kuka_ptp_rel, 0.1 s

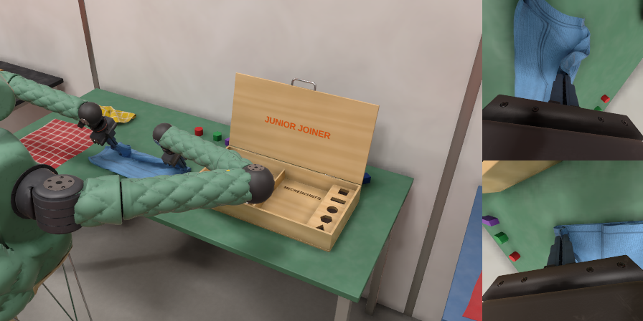R joints 83 45 -95 120 55 -78 -12, 731 -117 48, 44 2 -90, -90 -4 -44, 2. L joints 94 53 -104 131 58 -77 -4, 659 179 84, 43 1 -90, 90 4 43, 3. Torso joints 600. Base. Camera -528 -1178 1172, 70 44 -56, 53 -85 0

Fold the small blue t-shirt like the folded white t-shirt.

R: PTP_REL {A1 -0.26, A2 0.14, A3 -0.19, A4 0.42, A5 -1.38, A6 0.11, A7 0.56}
R: GRIP(3.1)
L: PTP_REL {A1 -0.75, A2 -0.10, A3 -0.45, A4 0.37, A5 -1.75, A6 -0.05, A7 0.73}
L: GRIP(3.8)
